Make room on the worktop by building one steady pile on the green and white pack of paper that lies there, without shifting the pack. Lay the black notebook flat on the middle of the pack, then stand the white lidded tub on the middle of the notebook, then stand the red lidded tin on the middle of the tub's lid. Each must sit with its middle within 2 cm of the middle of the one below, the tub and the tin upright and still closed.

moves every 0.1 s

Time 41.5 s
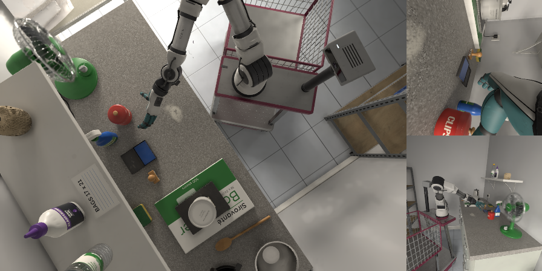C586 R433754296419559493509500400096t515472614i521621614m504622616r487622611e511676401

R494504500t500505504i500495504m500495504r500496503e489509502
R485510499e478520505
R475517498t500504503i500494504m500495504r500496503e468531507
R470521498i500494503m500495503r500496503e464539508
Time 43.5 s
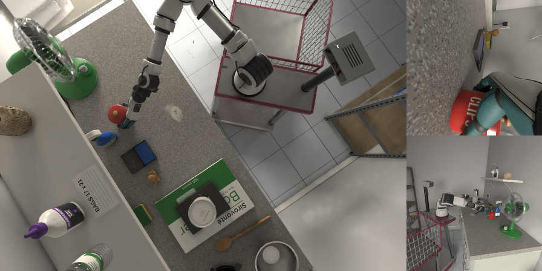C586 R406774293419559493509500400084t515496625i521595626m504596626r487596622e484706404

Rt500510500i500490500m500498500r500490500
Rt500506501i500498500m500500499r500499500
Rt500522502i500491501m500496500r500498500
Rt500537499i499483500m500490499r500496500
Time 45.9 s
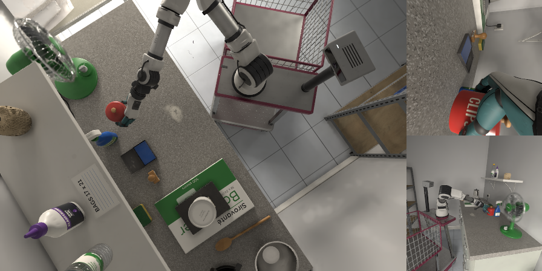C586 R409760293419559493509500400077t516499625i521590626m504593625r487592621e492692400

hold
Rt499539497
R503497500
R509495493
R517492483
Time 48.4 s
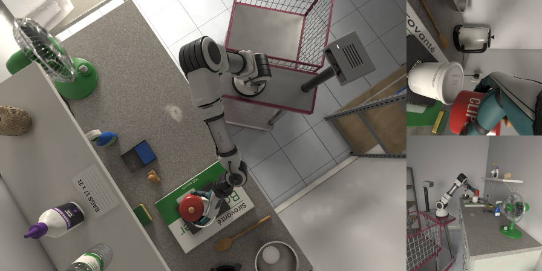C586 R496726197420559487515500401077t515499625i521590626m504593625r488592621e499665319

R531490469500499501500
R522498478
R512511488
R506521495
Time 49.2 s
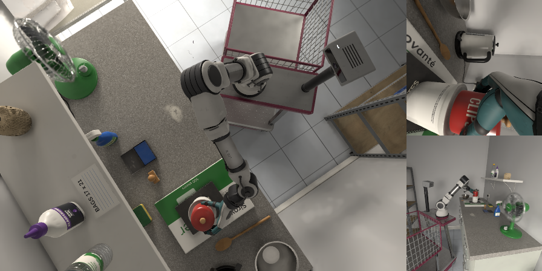C586 R504734188420558487516500401077t515499625i521590626m504593625r487592621e500670303

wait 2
Rt500530499i500484499m501491499r500495500
Rt500510501i500495500m500497500r500498500
R501498501500500500500t500499500i500501500m500501500r500501500
Rt500497500i500503500m500503500r500503500
Rt500496500i500505500m500505500r500505500
Rt500486496i500517497m500519497r500520497
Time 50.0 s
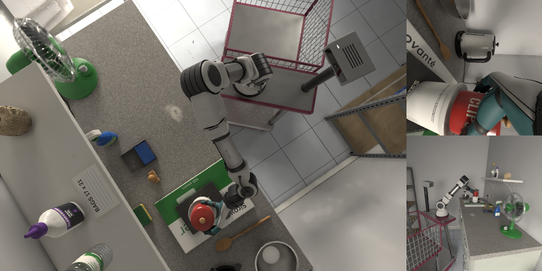C586 R504734188420559487516500401084t515495625i521594625m504596625r487595621e500670304

Rt500482492i500520494m500519495r500520496
Rt500487495
Rt500495497
Rr500501499
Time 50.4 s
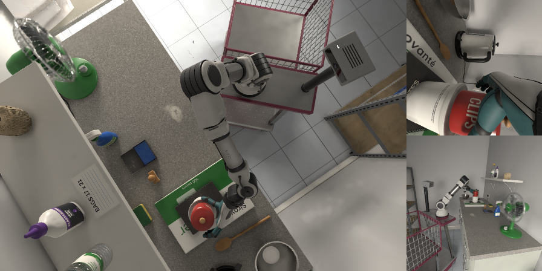C586 R504734188420559487516500401096t515480619i522613620m504615621r487614618e500670304

hold
hold
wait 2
R503497501
R509493502
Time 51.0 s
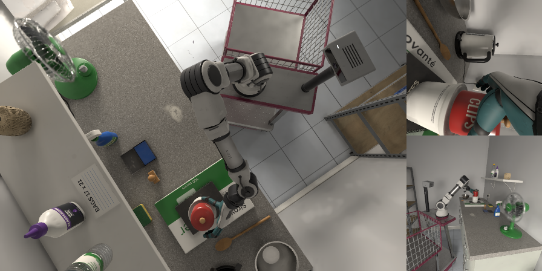C586 R504734188420559487516500401096t515480619i522614619m504615620r487615617e500670304

R517487503
R526480505
R532475506
R534473506
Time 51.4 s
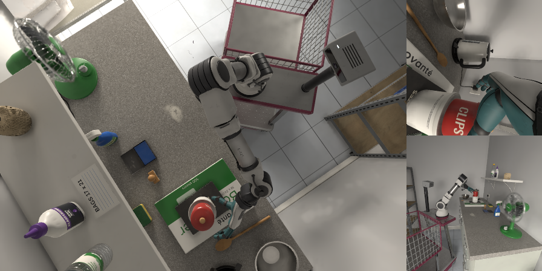C586 R515725190420559487516500401096t515480619i522614619m504615620r487615617e506666304

R535471506
R535469506
R531469505
R523474504
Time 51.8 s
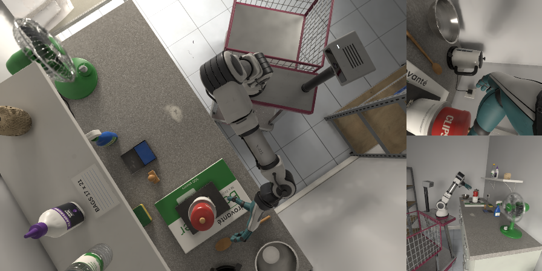C586 R528714192420559487516500401096t515480619i522614619m504615620r487615617e514660305

R516481503
R508490502
hold
hold
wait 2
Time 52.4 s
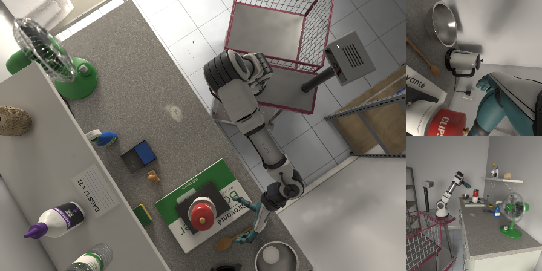C586 R532710192420559487516500401096t515480619i522614619m504615620r487615617e517659306

hold
R501499502
hold
hold
hold
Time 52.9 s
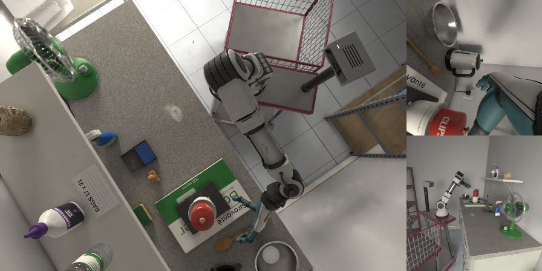C586 R532710193420559487516500401096t515480619i522614619m504615620r487615617e517659306

hold
hold
hold
hold
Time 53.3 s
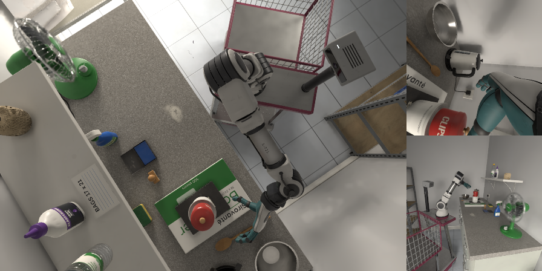C586 R532710193420559487516500401096t515480619i522614619m504615620r487615617e517659306

hold
hold
hold
hold
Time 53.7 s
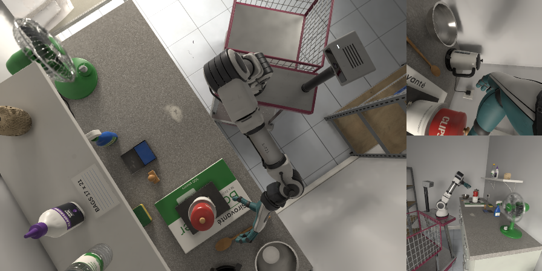C586 R532710193420559487516500401096t515480619i522614619m504615620r487615617e517659306

done
